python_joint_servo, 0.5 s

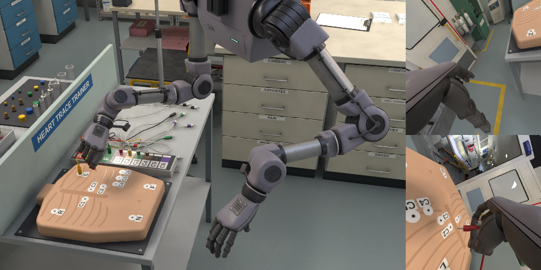R joints -1 -7 103 34 -56 -82, 520 -133 129, 56 0 -83, 40 87 28, 0, tips 14 36 108, 22 57 109, 5 45 63, -12 43 56, -28 41 51. L joints -34 37 124 14 -50 26, 329 383 140, 0 0 -100, -100 0 0, 96, tips 15 12 123, 26 -105 124, 5 -106 125, -16 -106 122, -40 -102 103. Torso joints 616. Base. Camera 852 1061 1044, -45 -69 -56, -83 55 -1
right.servo_j([-0.021, -0.125, 1.796, 0.593, -0.973, -1.439])
right.gripper.move(0.000)
right.move_thumb(0.014, 0.036, 0.108)
right.move_index(0.022, 0.057, 0.109)
right.move_middle(0.005, 0.045, 0.063)
right.move_ring(-0.012, 0.043, 0.056)
right.move_little(-0.028, 0.041, 0.051)
left.servo_j([-0.600, 0.650, 2.166, 0.252, -0.873, 0.459])
left.gripper.move(0.096)
left.move_thumb(0.015, 0.012, 0.123)
left.move_index(0.026, -0.105, 0.124)
left.move_middle(0.005, -0.106, 0.125)
left.move_ring(-0.016, -0.106, 0.122)
left.move_little(-0.040, -0.102, 0.103)
torso.move(0.616)
base.move(0.000, 0.000, 0.000)

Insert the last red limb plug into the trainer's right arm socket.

right.servo_j([0.320, -0.125, 1.343, 0.770, -0.869, -1.711])
right.move_thumb(0.017, 0.049, 0.102)
right.move_index(0.021, 0.047, 0.103)
right.move_ring(-0.012, 0.042, 0.056)
right.move_little(-0.028, 0.040, 0.051)
left.servo_j([-0.600, 0.651, 2.166, 0.255, -0.874, 0.459])
